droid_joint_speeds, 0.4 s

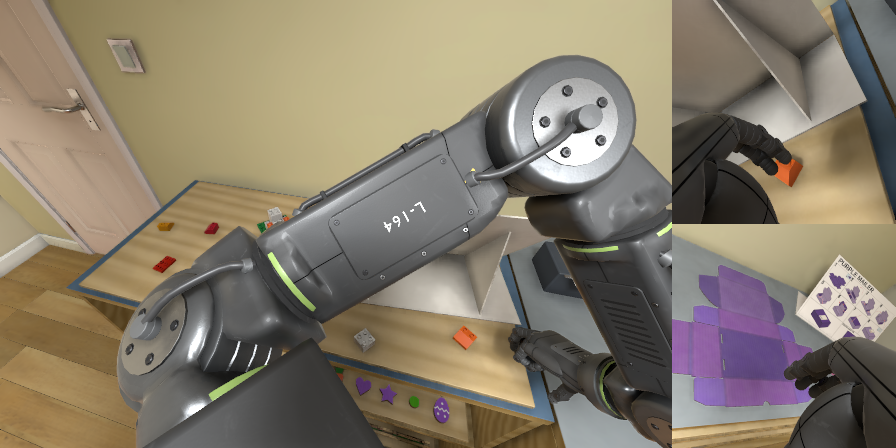R joints -10 123 19 108 103 -53 32, 504 -350 336, 0 0 -100, 100 0 0, 81, tips 13 -10 103, 18 89 104, 3 90 105, -11 90 102, -24 88 86. L joints 118 -7 -131 98 101 -81 158, 454 13 112, 1 1 -100, -42 -91 -1, 64, tips 13 -1 105, 20 -77 105, 5 -78 105, -8 -34 55, -18 -33 50. Torso joints 673. Base. Head 55 42. Camera 103 66 570, 43 61 -67, 82 -58 0

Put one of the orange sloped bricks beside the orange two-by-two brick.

[-0.01, 0.00, 0.00, 0.00, 0.00, 0.00, 0.00, 0.00, 0.000, 0.000, 0.000, 0.000, 0.000, 0.000, 0.000, 0.000, 0.000, 0.000, 0.000, 0.000, 0.000, 0.000, 0.000, -0.17, 0.00, 0.00, -0.07, -0.12, -0.04, 0.05, 0.21, 0.000, 0.000, 0.000, 0.000, 0.000, 0.000, 0.000, 0.000, 0.000, 0.000, 0.000, 0.000, 0.000, 0.000, 0.000, 0.002, 0.000, 0.000, 0.000, 0.00, 0.00]
